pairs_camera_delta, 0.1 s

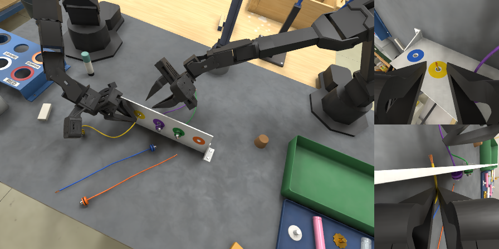R -149 -13 586, 67 47 57, 68 -10 -73, 2. L -98 -63 607, -80 49 34, 59 73 33, 26. Camera 565, 14 -53 -84

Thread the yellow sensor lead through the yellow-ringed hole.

R: position x=+3 y=-5 z=+3 rotation rx=+1.0 ry=-0.2 rz=-1.1 grip=-2 | L: rotation rx=+0.1 ry=+0.1 rz=+0.0
